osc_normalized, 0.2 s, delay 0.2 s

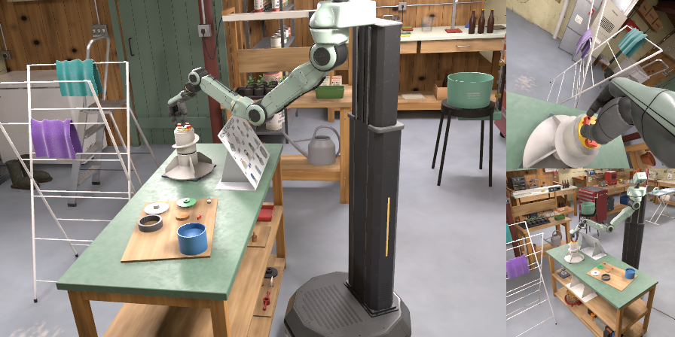R 592 -566 270, 3 -3 -100, 64 -76 4, 11, tips 20 34 149, 21 75 151, 8 54 78, -13 50 69. Base. Camera 888 1737 982, -25 -89 -39, -95 30 -7

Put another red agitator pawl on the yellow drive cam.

[0.002, 0.003, -0.019, 0.000, 0.000, 0.000, 1.00, 0.000, 0.000, 0.000, 0.000, 0.000, 0.000, 0.000, 0.000, 0.000, 0.000, 0.000, 0.000, 0.000, 0.000, 0.000]
